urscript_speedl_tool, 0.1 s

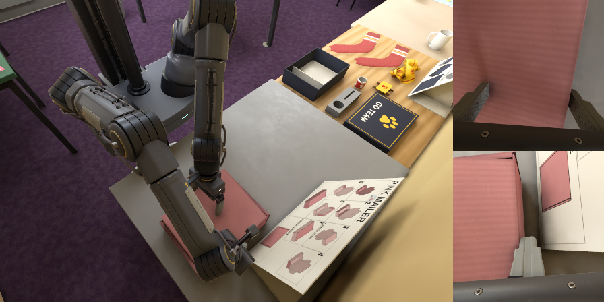R 62 757 158, 35 88 32, 67 1 -74, 0. L -52 725 287, -5 97 -25, -70 15 70, 103. Base. Camera 832, 1 83 55, 100 -2 0

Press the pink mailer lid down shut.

speedl(in_tool([0.000, 0.000, 0.000, 0.00, 0.00, 0.00]), a=5) # right
rq_move(255) # right
speedl(in_tool([0.000, 0.000, 0.000, 0.00, 0.00, 0.00]), a=5) # left
rq_move(18) # left
set_base([0.000, 0.000, 0.00])
